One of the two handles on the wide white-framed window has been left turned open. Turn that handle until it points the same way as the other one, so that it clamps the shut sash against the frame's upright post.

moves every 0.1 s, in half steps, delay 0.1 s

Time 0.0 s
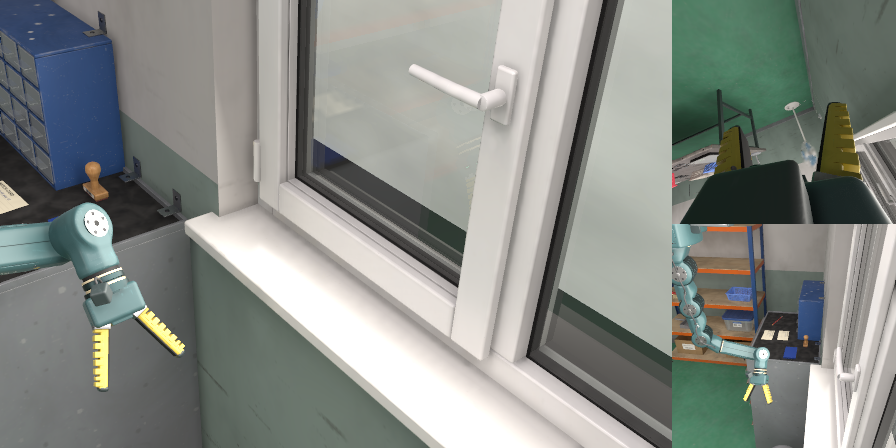C532 R437716484542576451584488553092e363647464

hold
R504492499503504494500
R510478499509512486500
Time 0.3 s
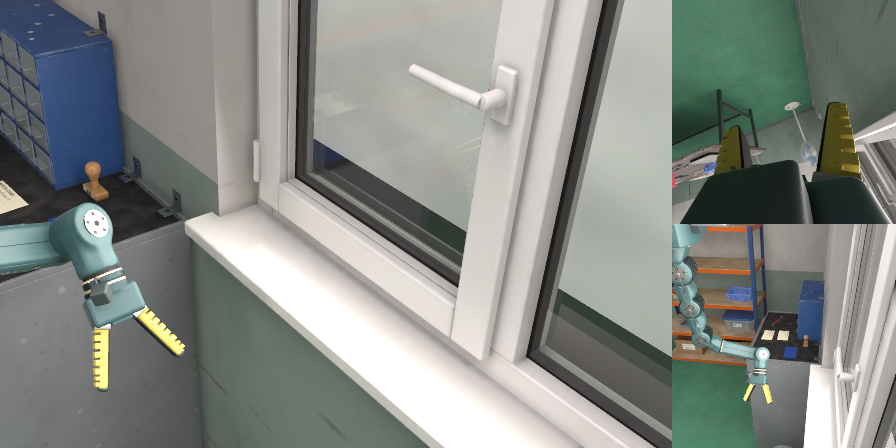C532 R437716484543576451584487553092e363647464

R517464498518520475500
R523450495525528466500
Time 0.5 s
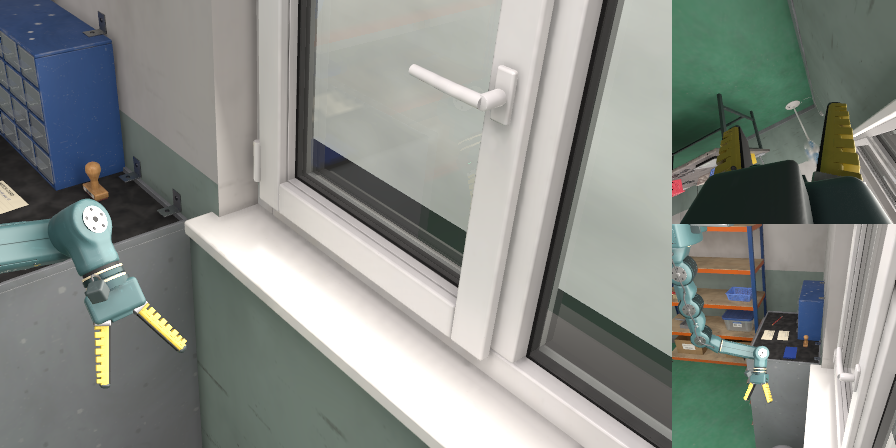C532 R438713484545575452586479547092e363647463

R527438494533534459500
R531430496539536453500
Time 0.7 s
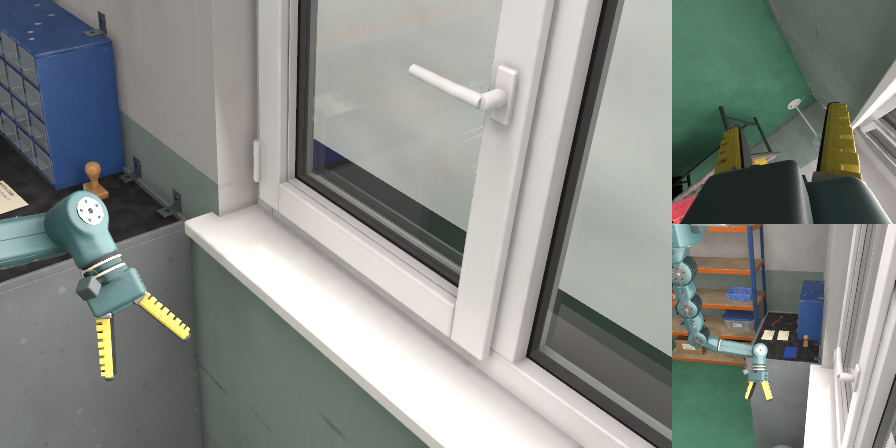C532 R441707483550574455586462534092e361647461

R533428494542538451500
R536424494546538452500
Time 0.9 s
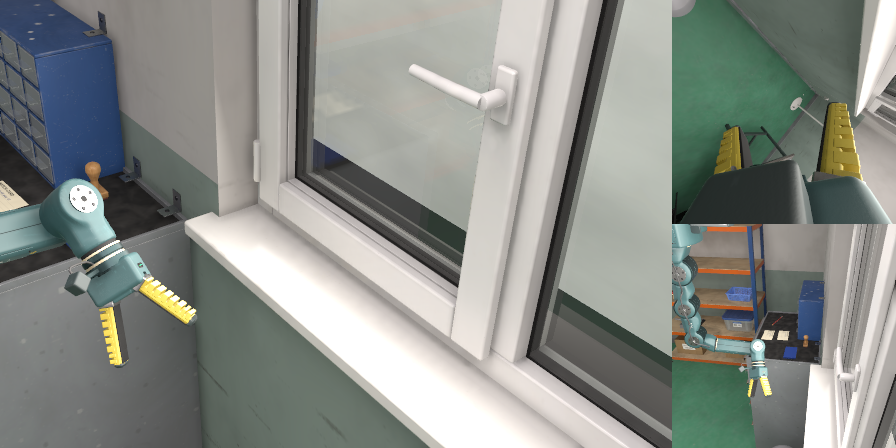C532 R445699483557571458581443514092e359647458

R536424494547536454500
R533426494548534455500
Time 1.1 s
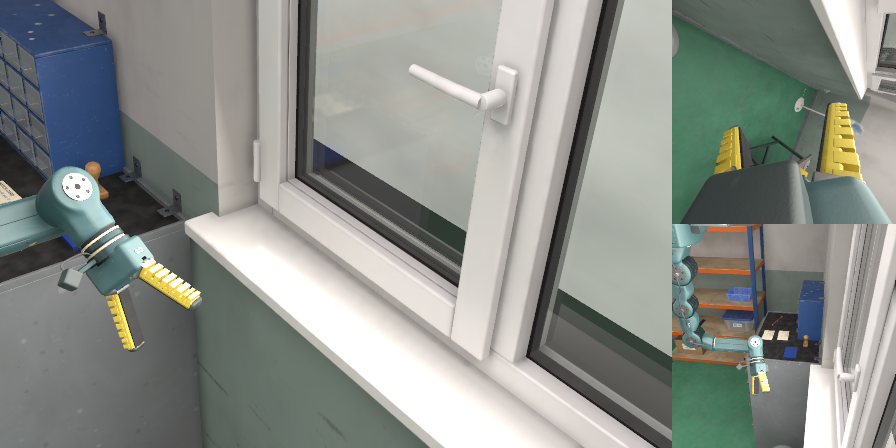C532 R449690482564567462569429491092e357647456

R533426494551532458500
R534424496554532458500
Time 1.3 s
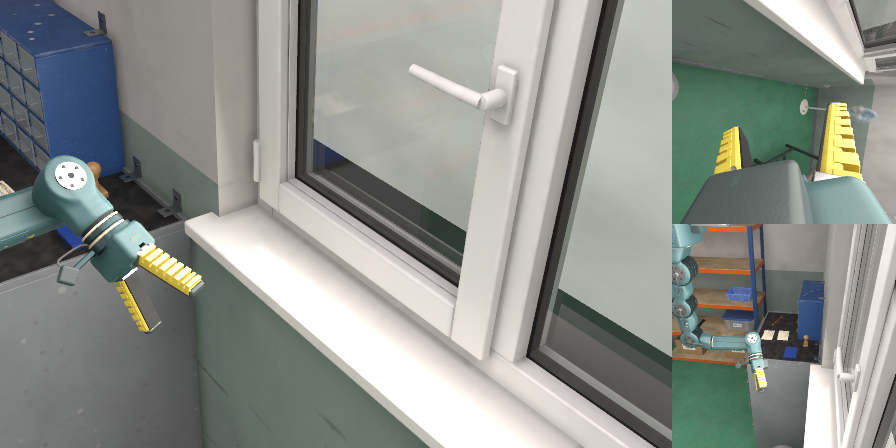C532 R452682482570563466554422469092e356646454

R534424496555530460500
R533426494558528463500
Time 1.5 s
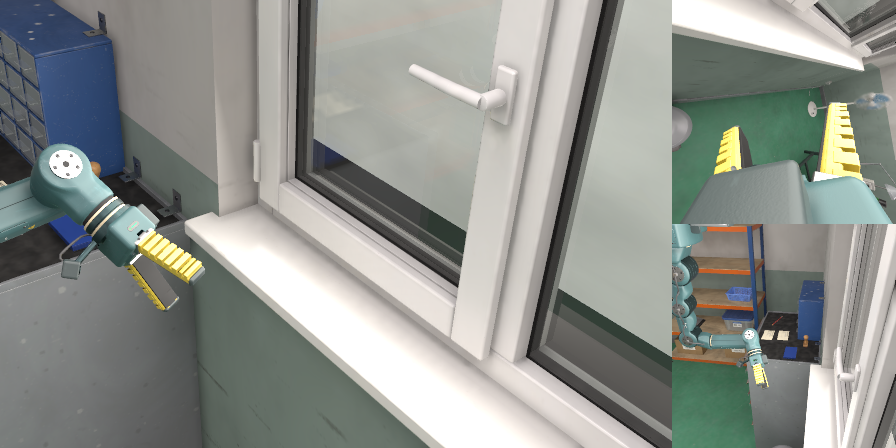C532 R456674481576558470537424446092e355646454

R534426496561526463500
R534426496562524464500
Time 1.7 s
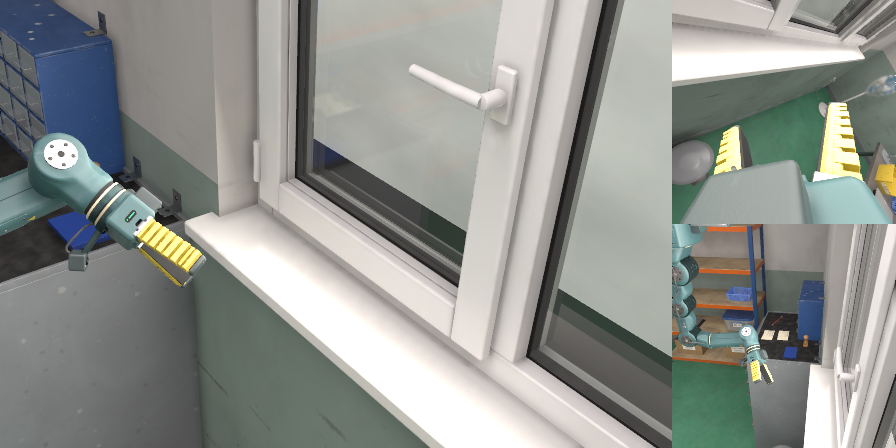C532 R460665480581553474520435427092e354646453

R533424494564522466500
R533424494565520467500
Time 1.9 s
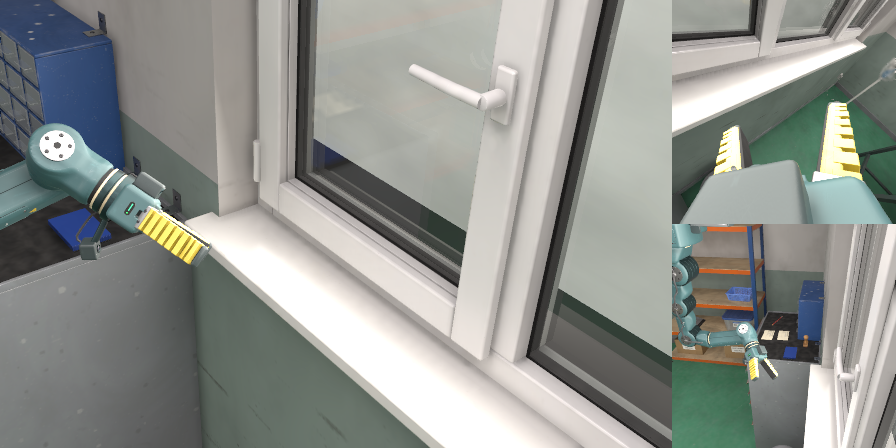C532 R464657480585548479505453412092e354646454

R533426494565518470500
R533426497568516473500
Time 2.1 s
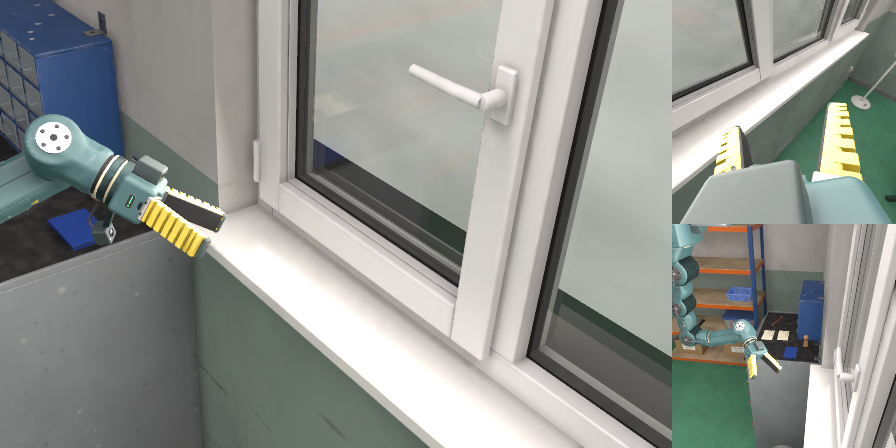C532 R467648479589542484493477403092e354646454

R533424497569514474500
R533424494569512474500
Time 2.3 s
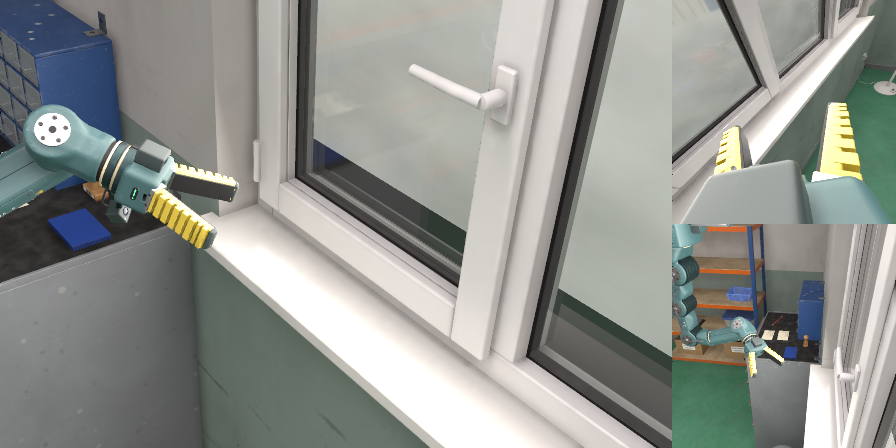C532 R471640479593536489486504401092e355646456

R533424494570508476500
R533424494572506480500
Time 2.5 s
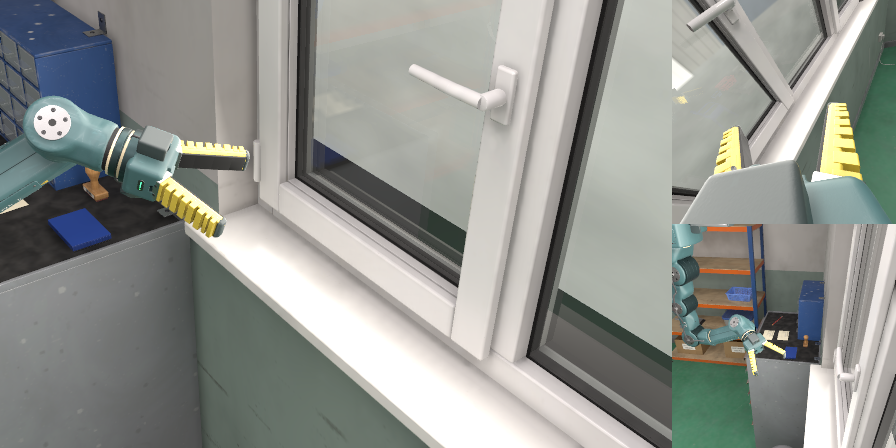C532 R475632478595529494484532406092e357646457

R531424496573504482500
R531424496573502482500
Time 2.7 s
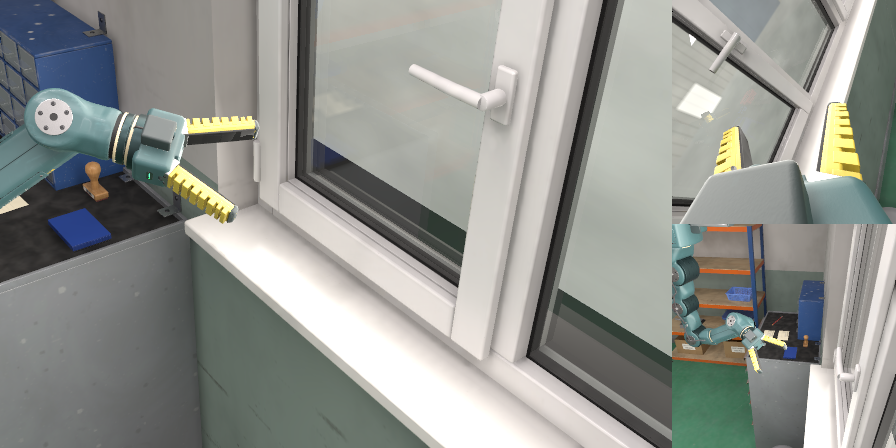C532 R478623477597523499486558420092e359646459

R533426494573500484500
R533424494573498487500
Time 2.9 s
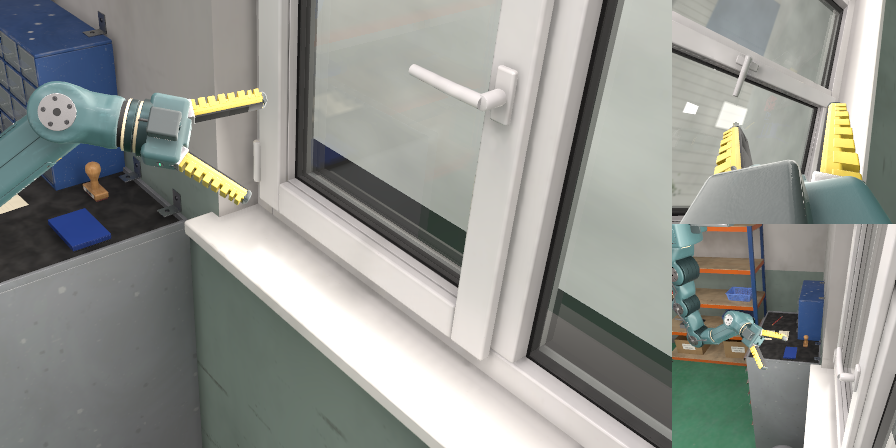C532 R482615477599516504490579439092e363645461

R528428495570496490500
R527434497563494491500
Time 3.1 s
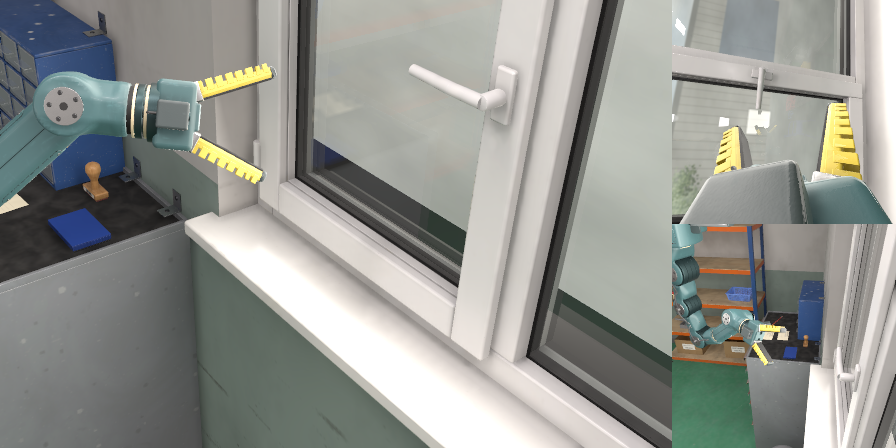C532 R486606476599509509494593463092e368645462

R521448497551494493500
R516462496538494494500
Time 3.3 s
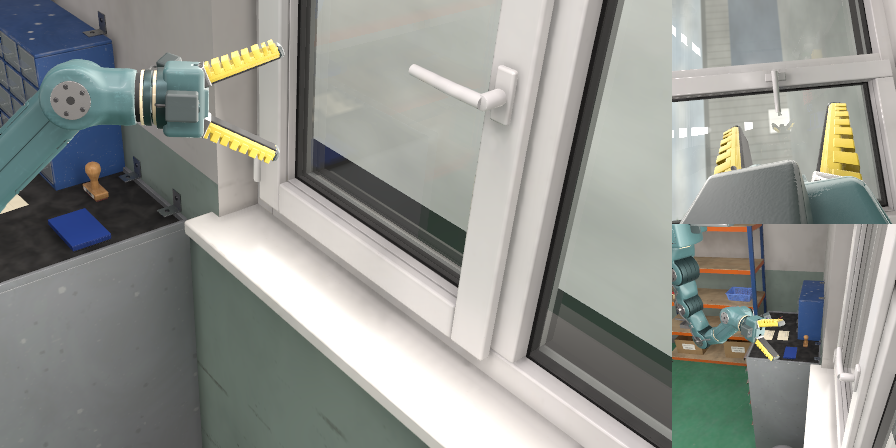C532 R488599476599504513498599486092e372644464

R510478499523496498500
hold
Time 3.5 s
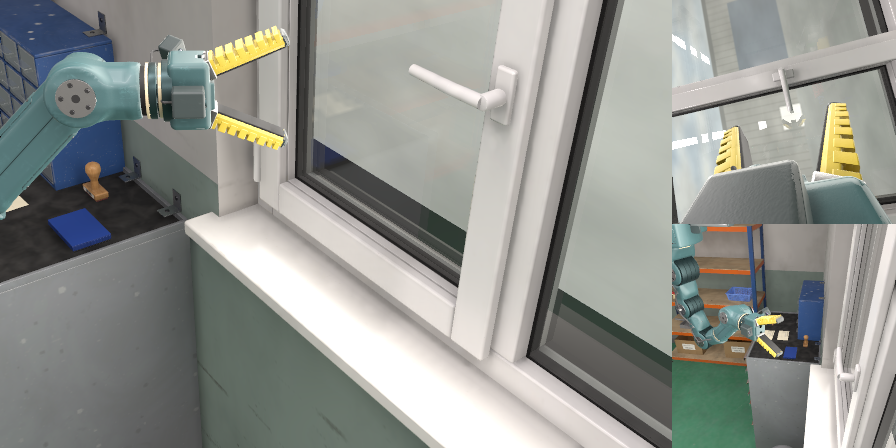C532 R490596475599500515500600498092e375643464

R500498500
R499502499500500500500
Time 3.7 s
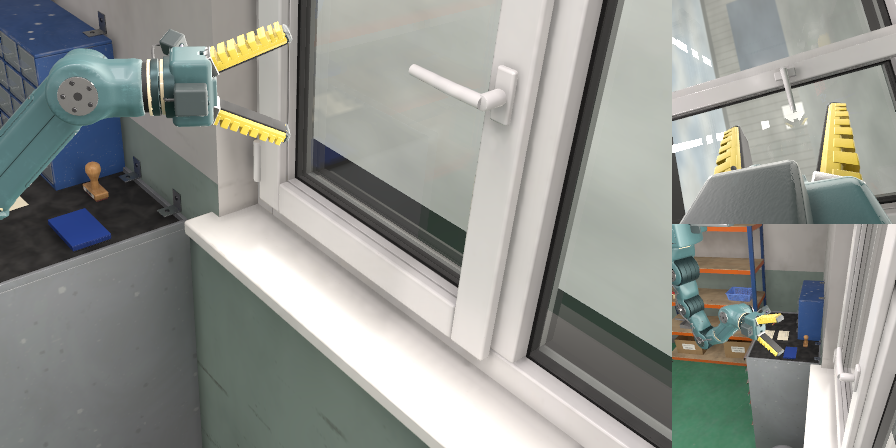C532 R490595476599500515500600500092e376643464

hold
R500500500
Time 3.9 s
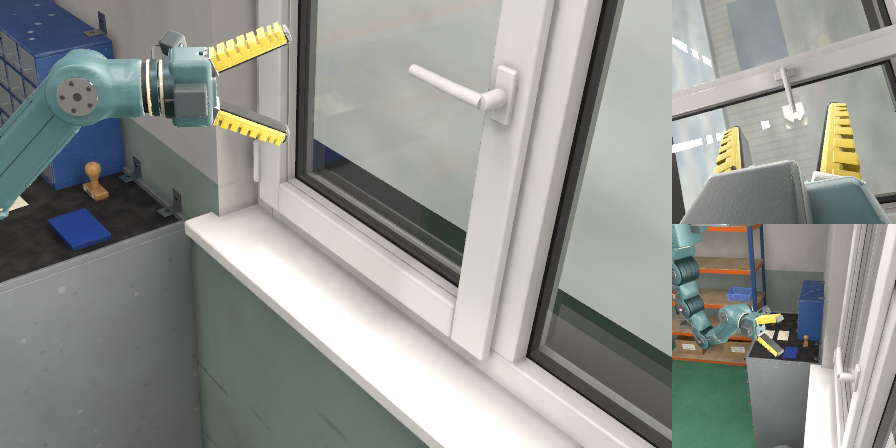C532 R490595476599500515500600500092e376643464

hold
B500498500
B500489500
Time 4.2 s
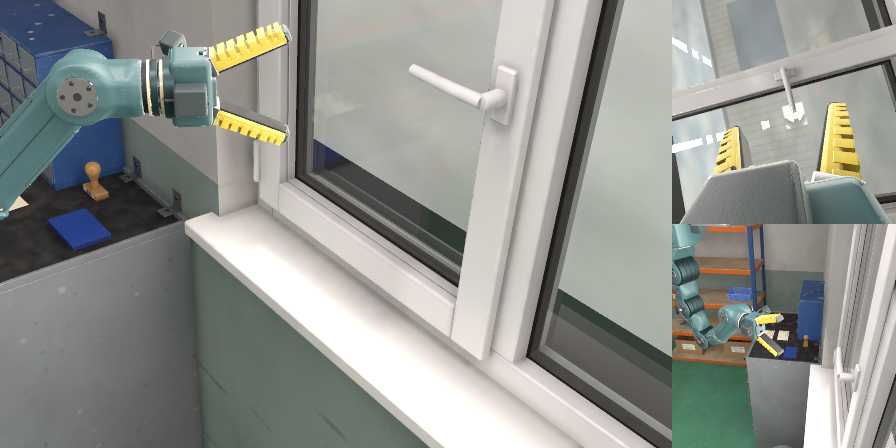C532 R490595476599500515500600500092e376643464

B500475500
B501464500
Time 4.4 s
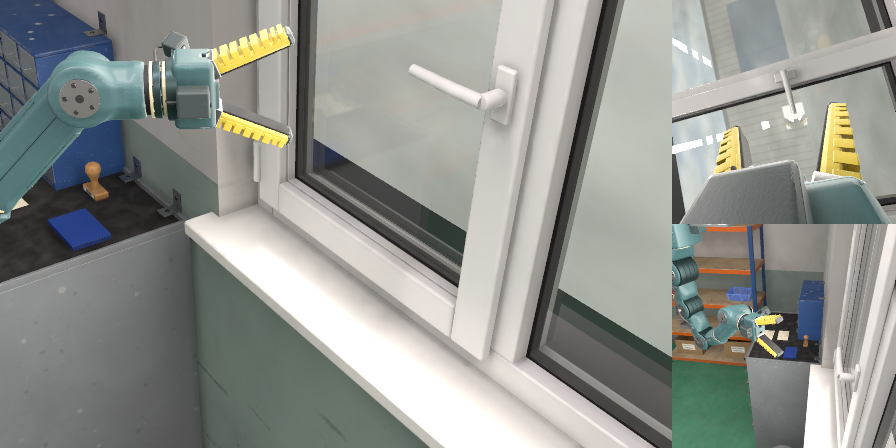C532 R492595473599500515500600500092e377643463

B501465500
B500477500
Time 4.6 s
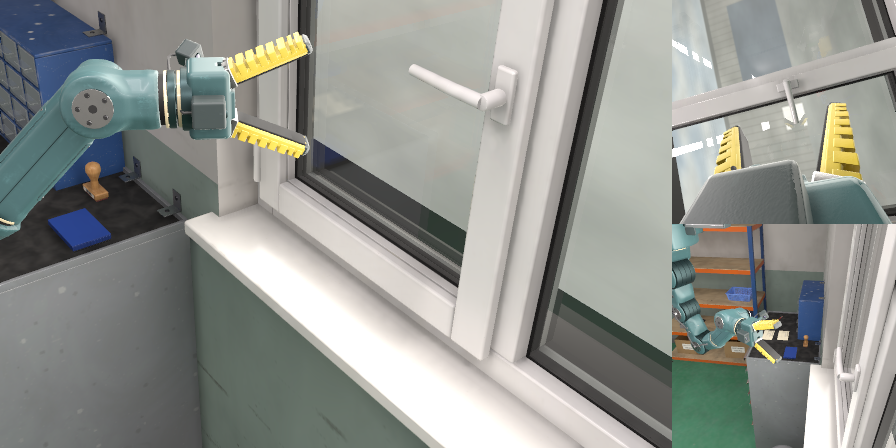C532 R498595467599500515500600500092e382643457

hold
hold
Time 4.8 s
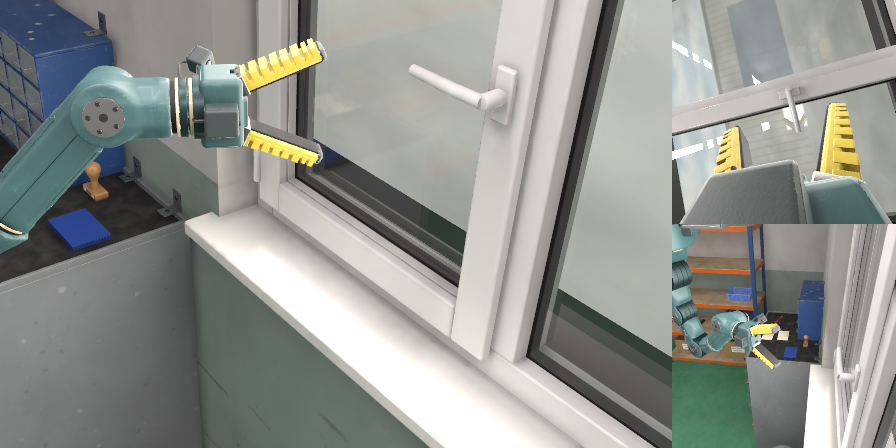C532 R500595463599500515500600500092e386643452

hold
hold
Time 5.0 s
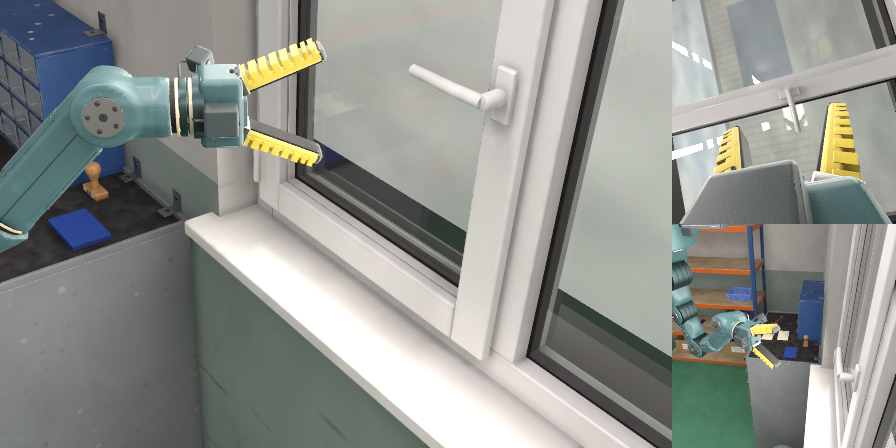C532 R500595464599500515500600500092e386643452

hold
hold
R508502512500492500475
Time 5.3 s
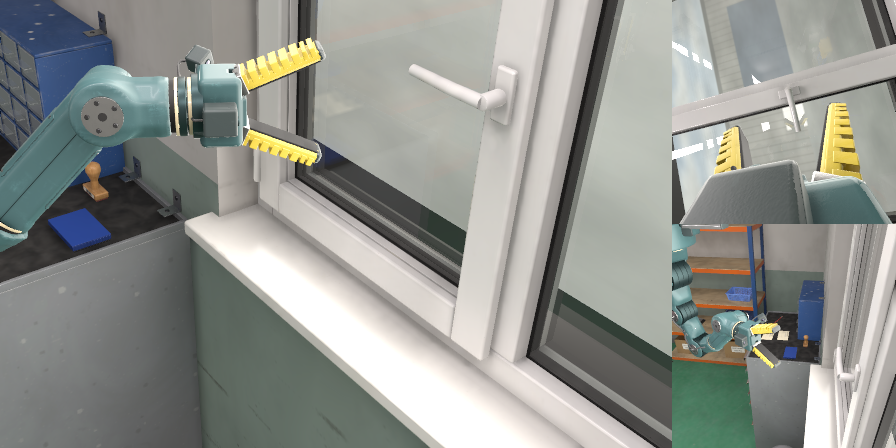C532 R500595464599500515500600500092e386643452

R520502525500482500500
R534504537500474500500
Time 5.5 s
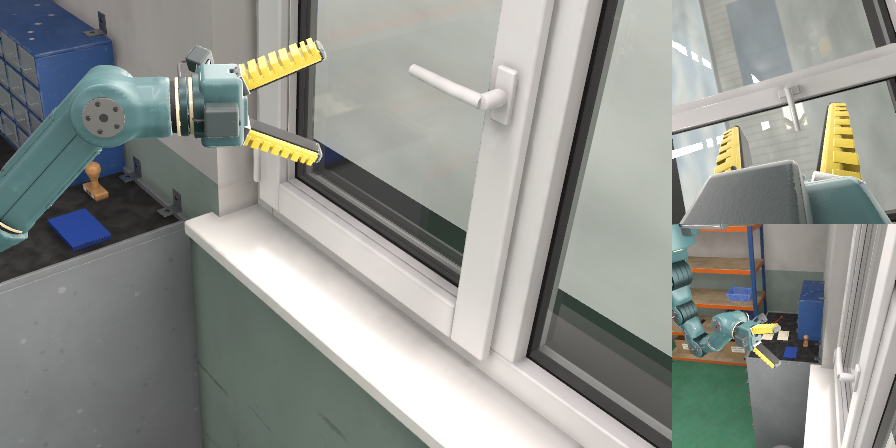C532 R500595465598500518500600500092e386643452

R542508548500468500500
R547510554500466500500
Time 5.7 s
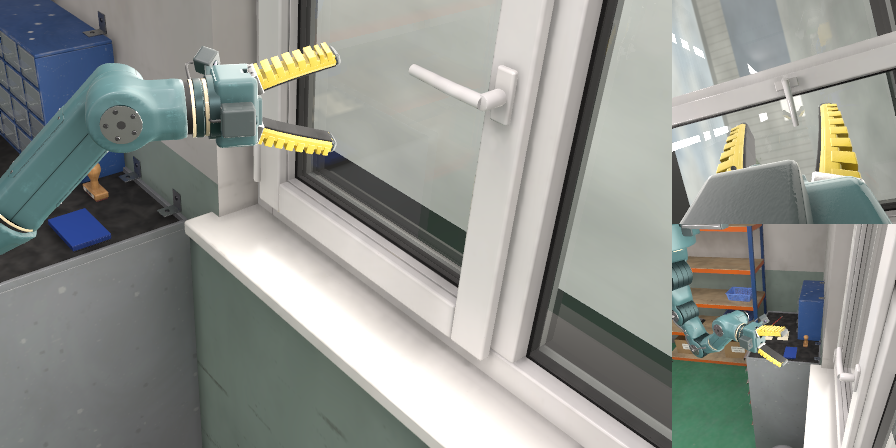C532 R504596469596500527500600500074e389642453

R553512557500464500500
R557512556500464500500
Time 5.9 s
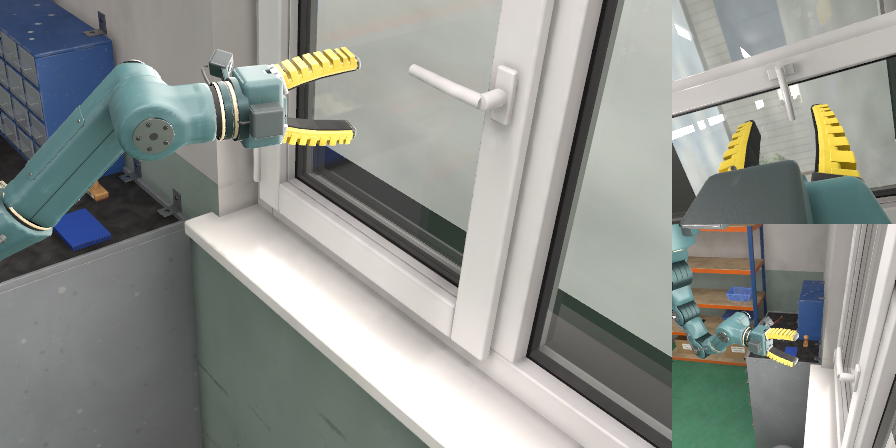C532 R509597475592500539500600500067e395640453

R560512556500466500500
R566514559500474500500
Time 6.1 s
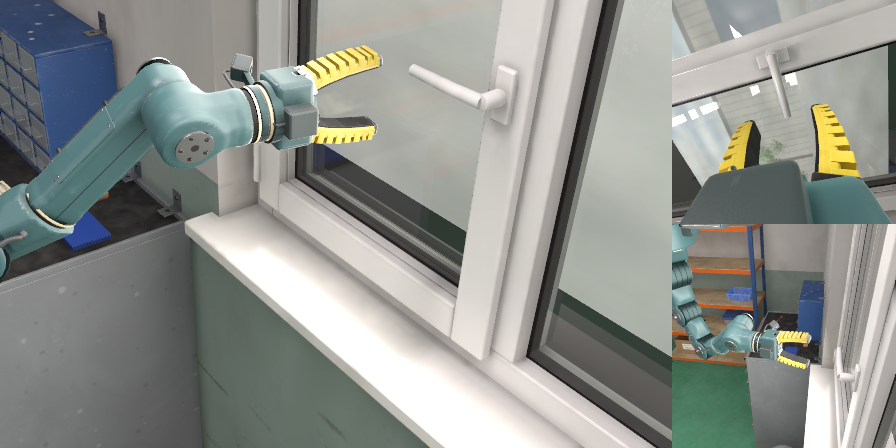C532 R516598481586500551500600500067e401638453

R567516558500484500500
R558514550499492501500
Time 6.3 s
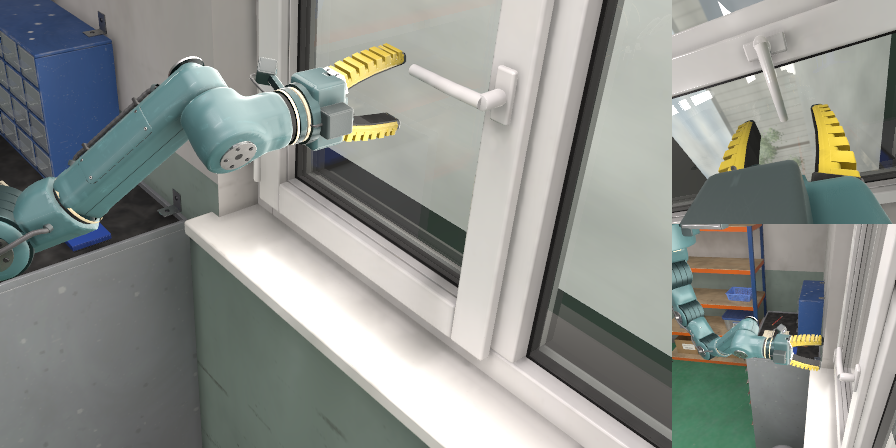C532 R523600487580500560500600501067e409634454

R544514538
R527510524
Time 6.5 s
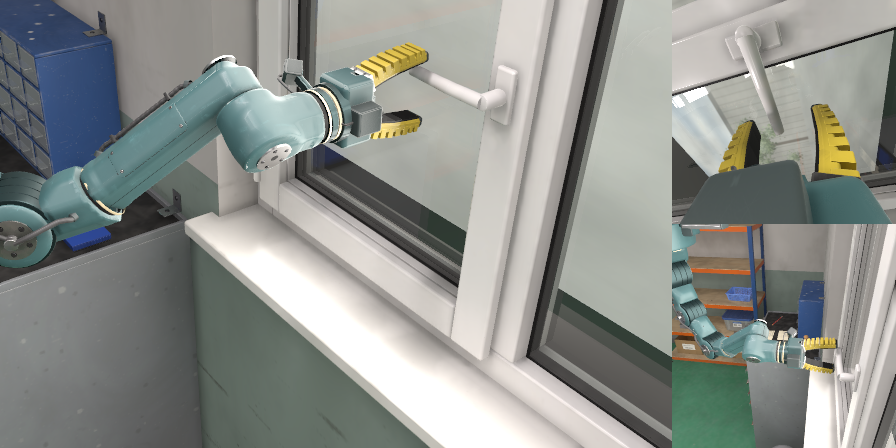C532 R530601493578500563500600500067e414630455

R515508513
R507502505500500500500
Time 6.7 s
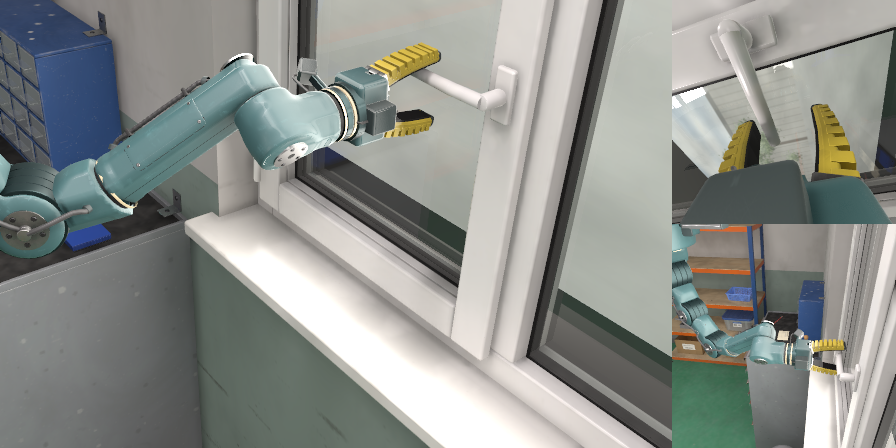C532 R533602496578500563500600500067e417629457

hold
hold
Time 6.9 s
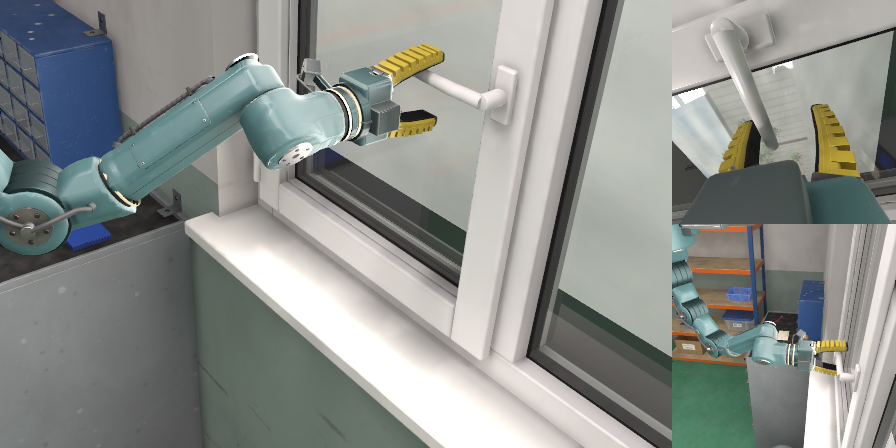C532 R534603497578500563500600500067e418628457

hold
R503510500
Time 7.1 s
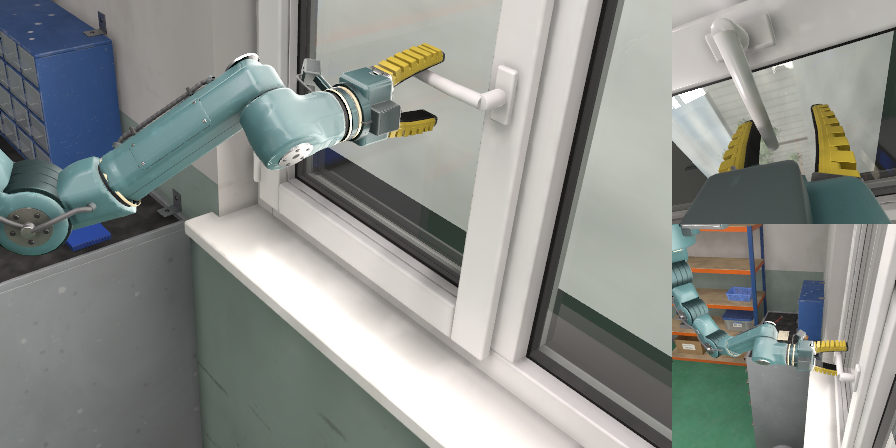C532 R534603497578500563500600500067e418628457

R507522502
R508530500496500496500
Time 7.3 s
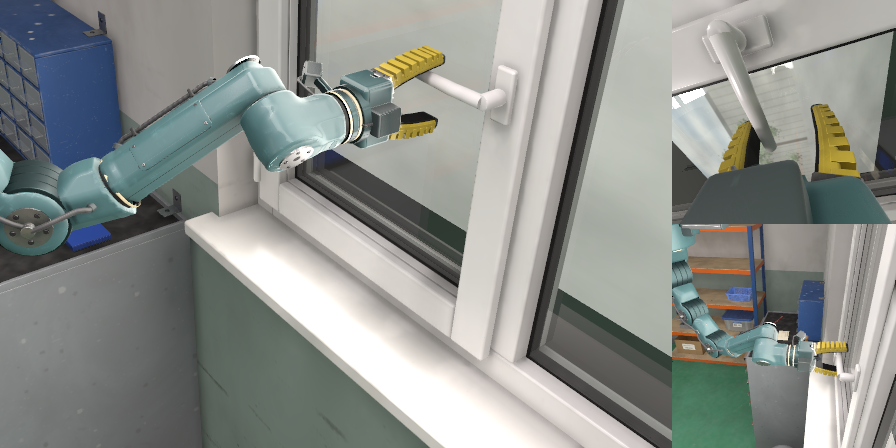C532 R535604497578500563500600500068e417628457

R508538500490500493500
R510552496481500488500
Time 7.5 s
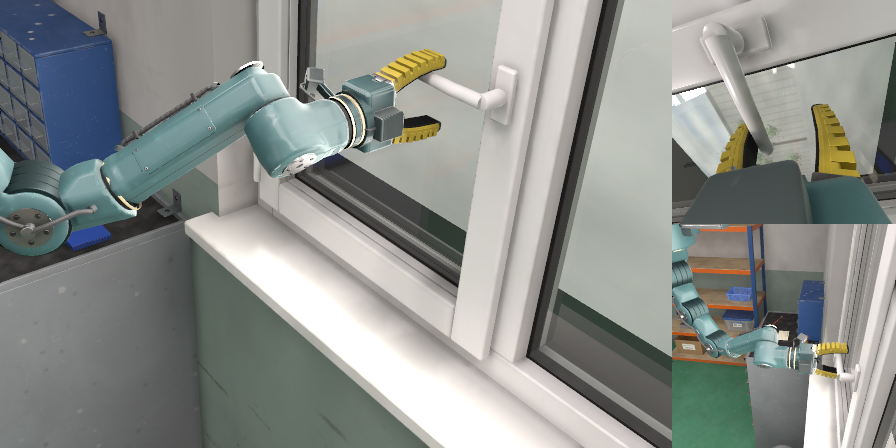C532 R536605497578498563504600498068e418628457

R512568489472500485500
R513582485467500485500
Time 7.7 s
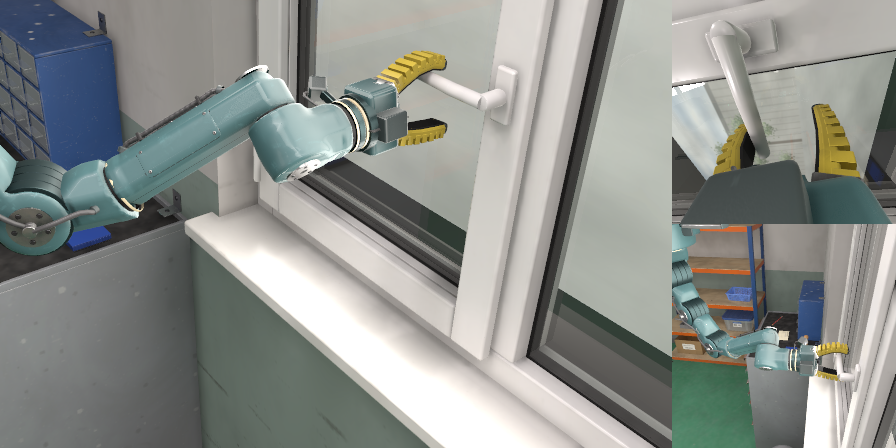C532 R537605496578496563512599491069e418628457

R518580481468502483500
R521570478470502482500
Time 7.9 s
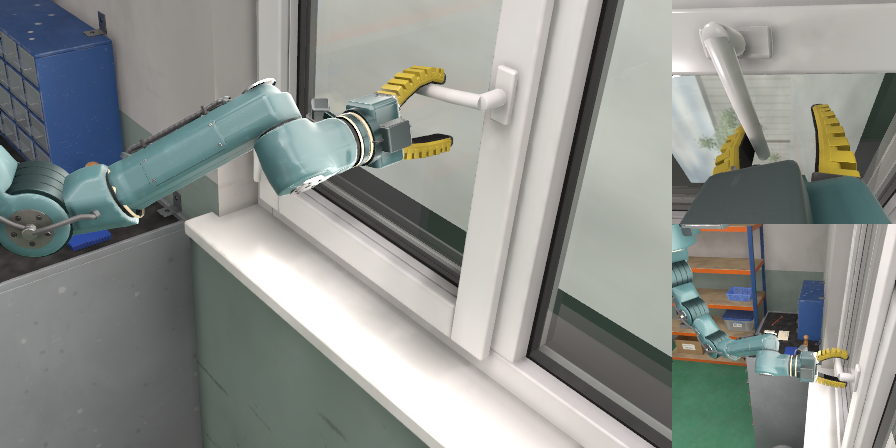C532 R538610495578497563520596480068e418628456

R522568474467502482500
R524562473467500482500
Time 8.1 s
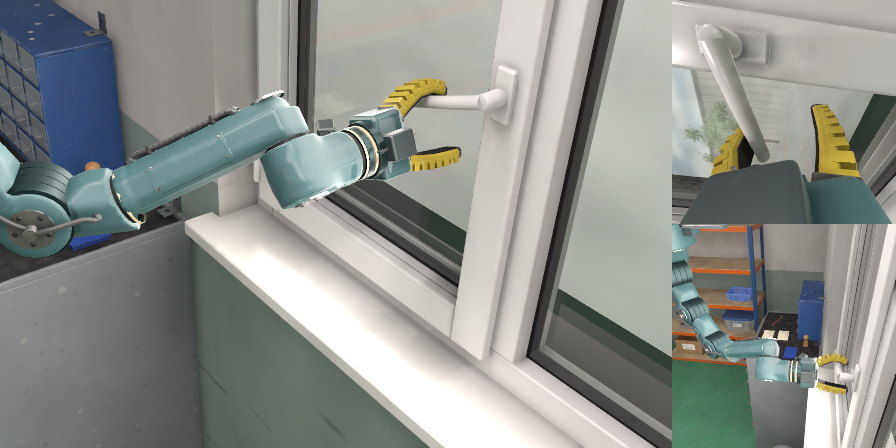C532 R540614494578498563528591469067e419628455

R525556468468502480500
R525552466468502480500
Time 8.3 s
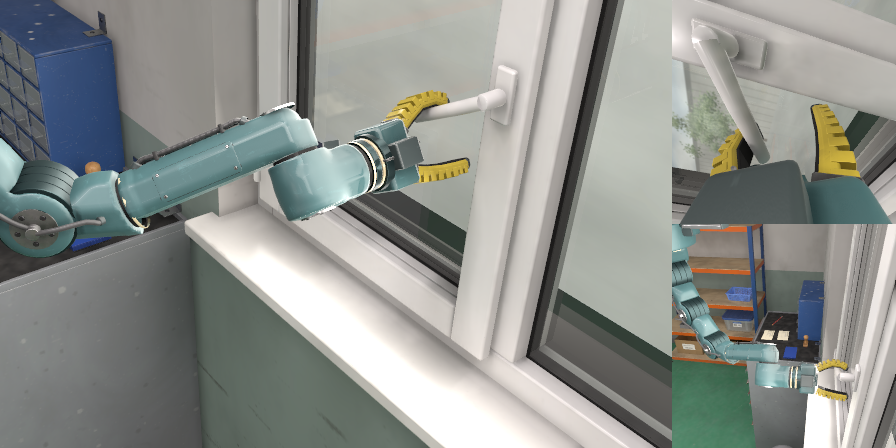C532 R542617492577498563536584459067e421627454

R528550463468502480500
R528544460470502479500
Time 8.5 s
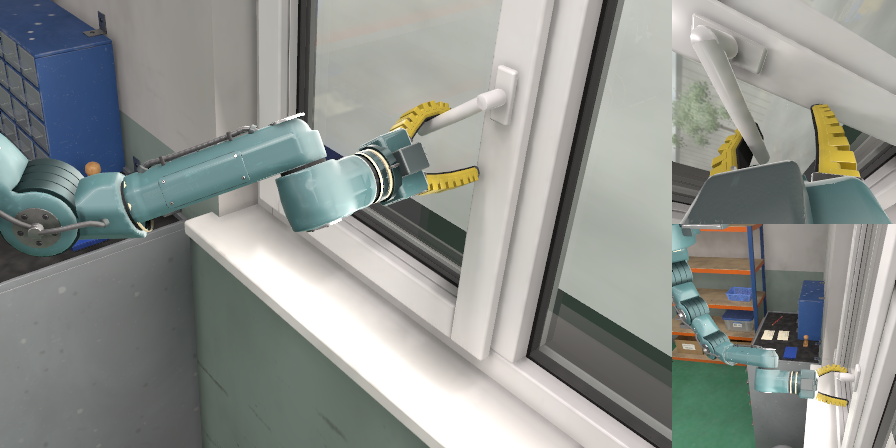C532 R544619489577499563543575449067e423625453

R529540457470502479500
R530536456468502480500
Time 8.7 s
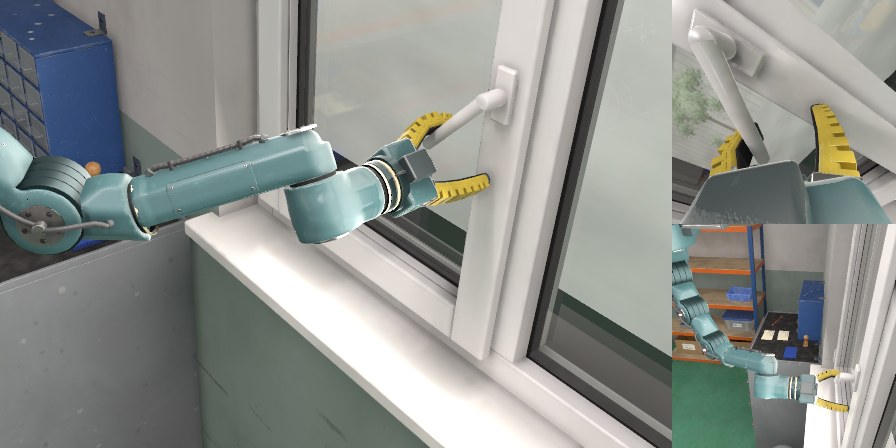C532 R547621487577498563549565442067e425624451

R531532455471502480500
R532526452471502480500
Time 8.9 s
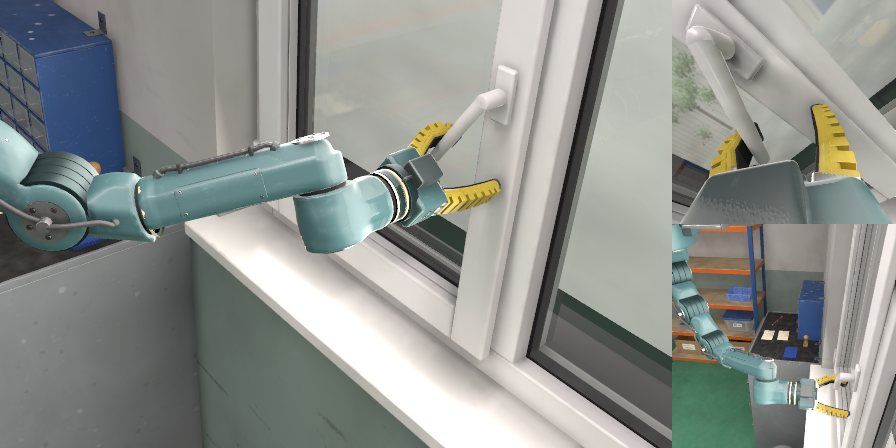C532 R549622484577499563554553435067e427621449

R532522452470502479500
R533516450470502479500
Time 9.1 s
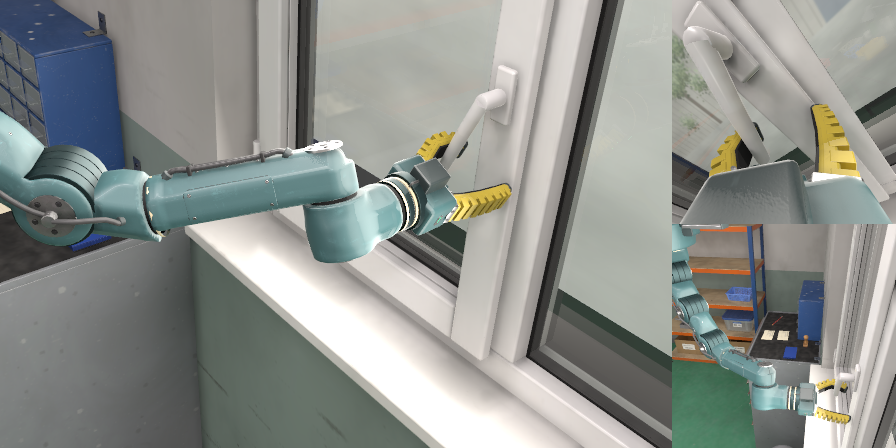C532 R551623481577499564558541430067e430618448

R532512449470504479500
R529508452474504481500
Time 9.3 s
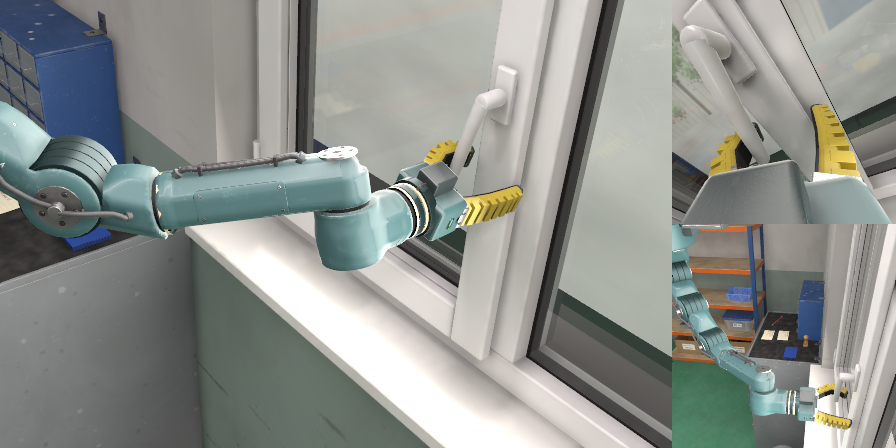C532 R554623478577500564561527426067e433614446

R524504456479502484500
R521502458482502487500
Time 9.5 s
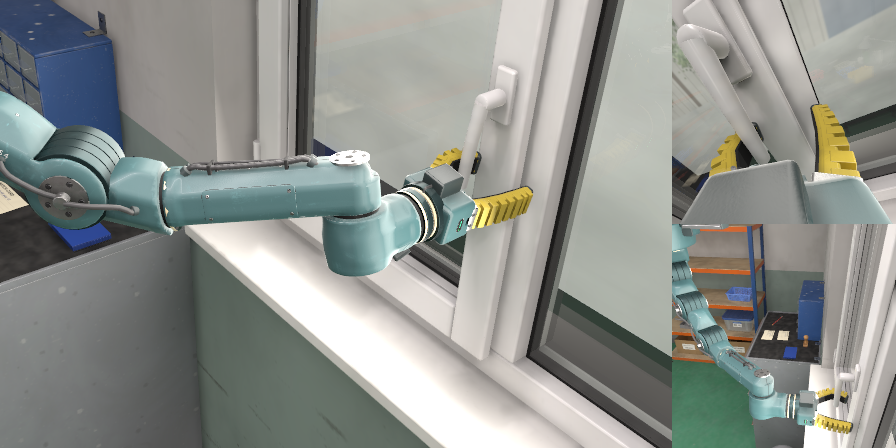C532 R556623476577500563563516424067e436611444

R518500461483502488500
R516500464486502491500
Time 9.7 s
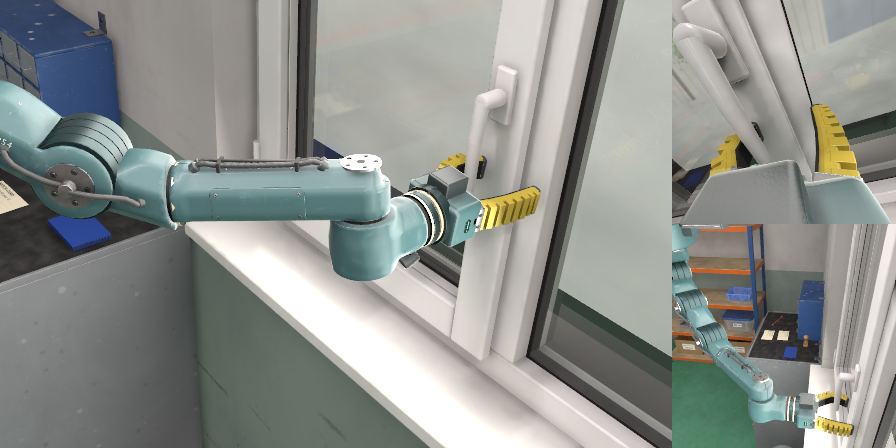C532 R558623474577500563563508423067e438606443

R513498464490502493500e526430478
R508496465493502495500e521446478
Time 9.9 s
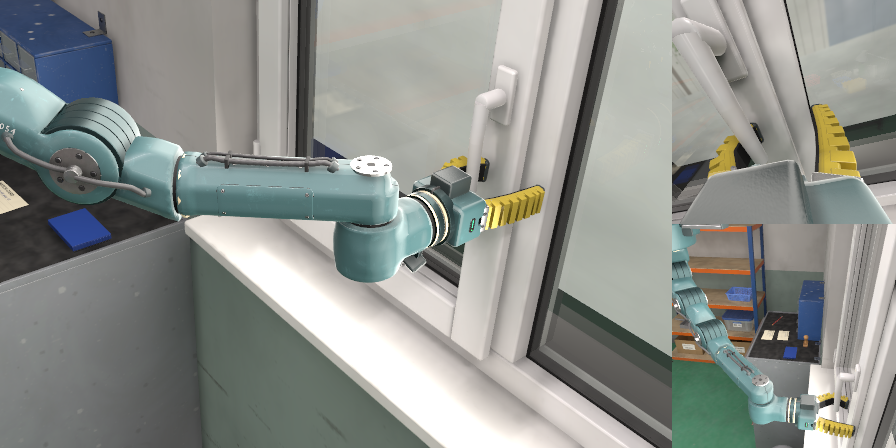C532 R559623474577500563563503423067e441601442

Re506478483
hold
